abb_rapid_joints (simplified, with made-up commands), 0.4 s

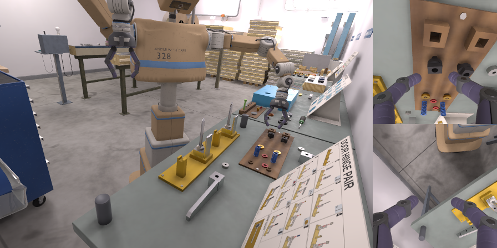R joints 142 36 -124 110 -76 37 74, 357 -290 1147, 0 0 -100, 12 99 0, 50, tips 0 -33 146, 0 33 147. L joints 96 66 -126 79 -37 20 -25, 440 461 895, 29 -31 -91, 72 70 -1, 41, tips 0 29 146, 0 -29 147. Torso joints 561. Base. Camera 1152 -359 1311, -83 36 -42, 36 93 8
T_ROB_R: MoveAbsJ [142.3,35.6,-124.4,110.4,-75.5,37.3,73.7], v10, fine, tool0;
T_ROB_R: g_MoveTo 49.7;
T_ROB_R: Set_thumb [0.0,-33.5,146.4];
T_ROB_R: Set_index [0.0,32.8,146.5];
T_ROB_L: MoveAbsJ [95.7,65.6,-126.1,79.4,-36.6,19.6,-25.0], v10, fine, tool0;
T_ROB_L: g_MoveTo 41.2;
T_ROB_L: Set_thumb [0.0,29.2,145.9];
T_ROB_L: Set_index [0.0,-28.6,146.6];
Set_torso [561.0];
Set_base [0.0,0.0,0.0];

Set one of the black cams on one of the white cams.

T_ROB_R: MoveAbsJ [142.2,35.5,-124.4,110.4,-75.5,37.3,73.7], v10, fine, tool0;
T_ROB_R: Set_thumb [0.0,-34.1,145.6];
T_ROB_R: Set_index [0.0,32.6,146.7];
T_ROB_L: MoveAbsJ [95.9,65.6,-125.9,80.0,-36.9,19.1,-24.7], v10, fine, tool0;
T_ROB_L: Set_index [0.0,-28.7,146.5];
Set_base [0.0,0.1,0.0];
